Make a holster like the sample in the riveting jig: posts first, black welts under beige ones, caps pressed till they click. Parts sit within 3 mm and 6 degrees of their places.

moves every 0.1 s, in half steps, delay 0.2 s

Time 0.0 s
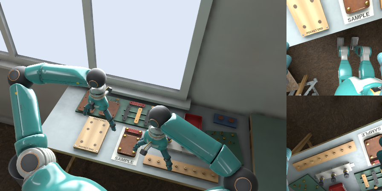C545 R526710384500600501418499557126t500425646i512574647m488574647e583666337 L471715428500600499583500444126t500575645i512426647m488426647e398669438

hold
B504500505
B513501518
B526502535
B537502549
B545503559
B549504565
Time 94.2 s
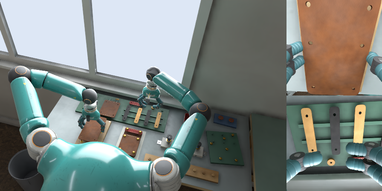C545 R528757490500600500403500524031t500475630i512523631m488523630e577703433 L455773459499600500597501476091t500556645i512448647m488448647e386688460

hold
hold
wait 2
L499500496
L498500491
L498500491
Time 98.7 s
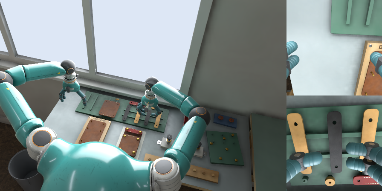C545 R528772489500600500403500524031t500475630i512523631m488523630e578709433 L423759498500600499597499476108t500564645i512438647m488438647e370687448

L453500560
L467498544
L478500528
L489500516
L494500509
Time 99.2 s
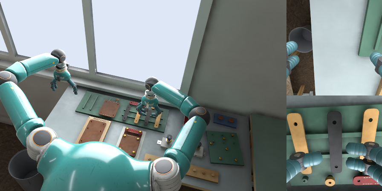C545 R528772489500600500403500524031t500475630i512523631m488523630e578709433 L410759514500600499597500476108t500564645i512438647m488438647e372689451

L497500504
hold
hold
R500514502
R497526505
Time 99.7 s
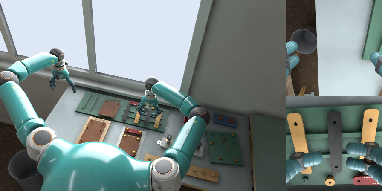C545 R528772489500600500403500524031t500475630i512523631m488523630e578709433 L409759517500600500597500476108t500564645i512438647m488438647e373689452

R497530504
R500526502
R500520500
R500510500
R500504500
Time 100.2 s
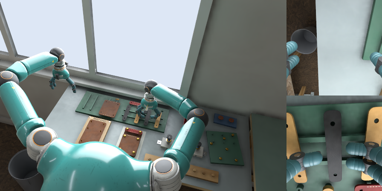C545 R528778490500600500403500524031t500475630i512523631m488523630e577713433 L409759517500600500597500476108t500564645i512438647m488438647e373689452

hold
Rt500506500i500496500m500496500
Ri500495500m500495500
Rt500506500i500495500
Ri500495500m500495500
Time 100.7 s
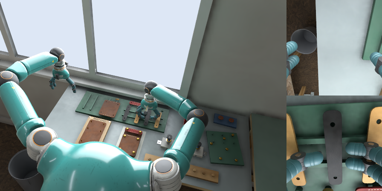C545 R528779490500600500403500524024t500479630i512521631m488521630e576713433 L409759517500600500597500476108t500564645i512438647m488438647e373689452

Rt500502500i500495500m500495500
Rt500502500i500495500
Rt500500499i500498500m500495500
Rm500499500
Rt500502498i500498499m500499499
